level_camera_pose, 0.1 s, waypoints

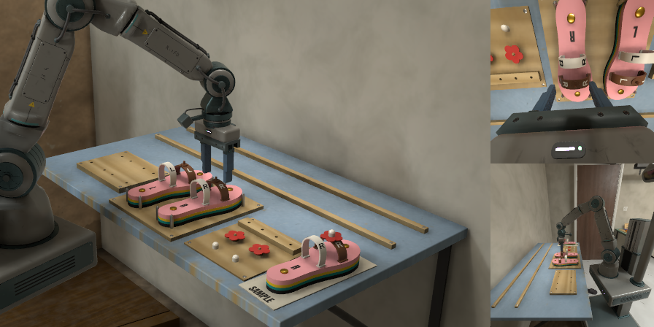R -50 617 1505, 1 100 1, -67 0 74, 66. Base. Camera 719, 1 37 93, 100 -3 0
R487654626501600501433500574066 B500500500

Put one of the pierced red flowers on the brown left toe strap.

R489653620500600500434500575057 B501500500
